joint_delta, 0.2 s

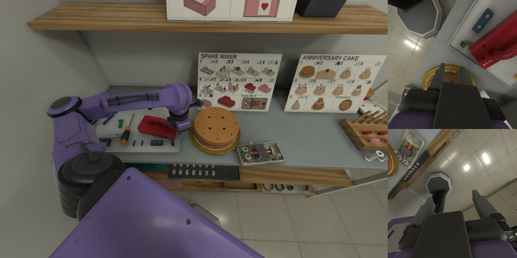R joints 163 74 57 118 8 -152 109, 341 -319 375, 0 0 -100, 0 -100 0, 94. L joints 55 74 125 135 -55 -119 -117, 368 250 119, 1 -1 -100, 58 82 0, 36. Torso joints 779. Base. Head 31 55. Camera 112 37 624, 49 29 -82, 52 -86 0

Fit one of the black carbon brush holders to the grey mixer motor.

R498500500499498500499500 L423588503508410617271500 B500500500 E499500
